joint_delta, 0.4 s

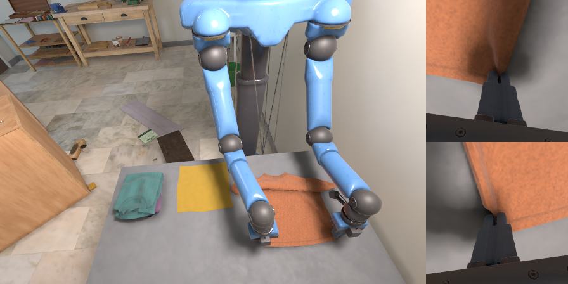R joints -10 36 67 8 -99 12, 640 -88 832, 4 14 -99, 0 99 14, 3. L joints -3 34 72 0 -102 3, 644 186 840, 7 -1 -100, 0 100 -1, 3. Torso joints 627. Base. Camera 866 -244 1643, -68 0 -73, 7 100 -6

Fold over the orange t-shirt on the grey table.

R530495498575508485503 L421492535370491561497 B500500500
